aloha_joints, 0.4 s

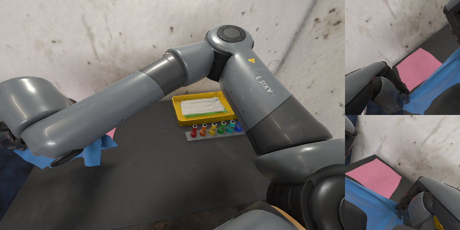R joints 105 35 -81 119 71 -95 120, 471 100 991, 3 3 -100, 97 -23 2, 0, tips 14 38 121, 24 48 124, 6 54 123, -13 47 121. L joints -1 110 7 133 86 -49 40, 510 280 985, 1 -2 -100, -97 23 -2, 0, tips 17 -35 123, 24 -49 124, 6 -44 123, -13 -48 121. Torso joints 551. Base. Camera 128 -32 1312, 68 -28 -68, -38 -92 0
[-0.010, 1.913, 0.128, 2.320, 1.506, -0.858, 0.697, 0.00, 0.017, -0.035, 0.123, 0.024, -0.049, 0.124, 0.006, -0.044, 0.123, -0.013, -0.048, 0.121, 1.836, 0.609, -1.413, 2.082, 1.236, -1.657, 2.095, 0.00, 0.014, 0.038, 0.121, 0.024, 0.048, 0.124, 0.006, 0.054, 0.123, -0.013, 0.047, 0.121, 0.551, 0.000, 0.000, 0.000]

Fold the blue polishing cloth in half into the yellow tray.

[-0.231, 2.285, 0.296, 2.243, 1.640, -0.599, 0.835, 0.00, 0.022, -0.067, 0.108, 0.022, -0.030, 0.115, 0.006, -0.038, 0.119, -0.013, -0.048, 0.121, 1.807, 0.723, -1.413, 2.093, 1.203, -1.599, 1.973, 0.00, 0.021, 0.064, 0.109, 0.022, 0.029, 0.114, 0.006, 0.049, 0.120, -0.013, 0.048, 0.121, 0.550, 0.000, 0.000, 0.001]
